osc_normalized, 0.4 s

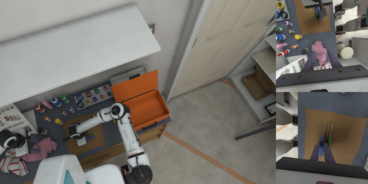R 391 20 17, 0 0 -100, 100 -2 0, 18. L 407 253 218, 0 0 -100, -100 0 0, 50. Base. Camera 63 -234 1281, 38 -15 -91, -38 -93 -1

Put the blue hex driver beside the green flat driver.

[0.000, 0.000, 0.108, 0.000, 0.000, -0.006, 0.72, 0.000, 0.000, 0.000, 0.000, 0.000, 0.000, 0.22, 0.000, 0.000, 0.000]
